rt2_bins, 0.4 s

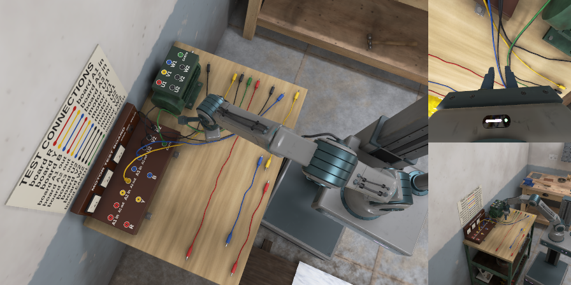R 140 -575 97, 0 -3 -100, -78 -62 2, 23. Base. Camera 440 -411 1171, -25 -12 -96, -49 87 2

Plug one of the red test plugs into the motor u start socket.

0 48 153 124 174 166 206 201 128 128 128
